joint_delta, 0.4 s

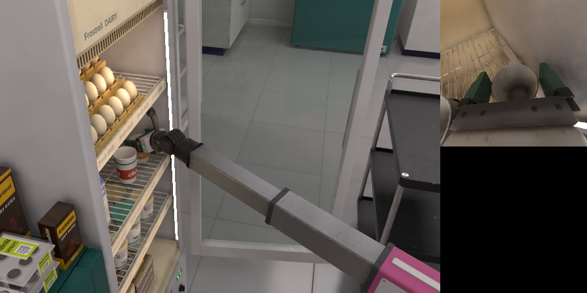R joints -65 96 287 287 1 -26 -1, 486 1158 976, 40 85 -34, 91 -42 0, 88. Camera -713 586 1821, 81 18 -56, 24 -97 2

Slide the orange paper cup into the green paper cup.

R500500500500499500500482
